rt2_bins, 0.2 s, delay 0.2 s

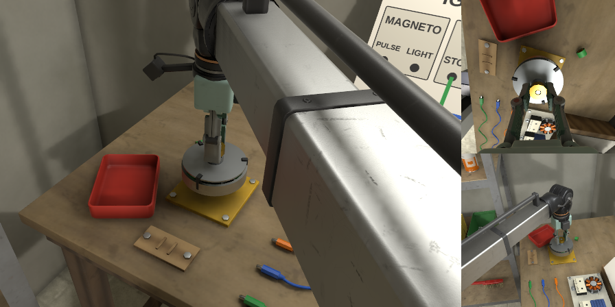R 569 -640 102, 0 0 -100, 25 -97 0, 29. Base. Camera 363 -194 481, 29 -72 -62, -91 -41 5

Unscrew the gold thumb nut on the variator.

0 128 128 128 128 128 221 205 128 128 128
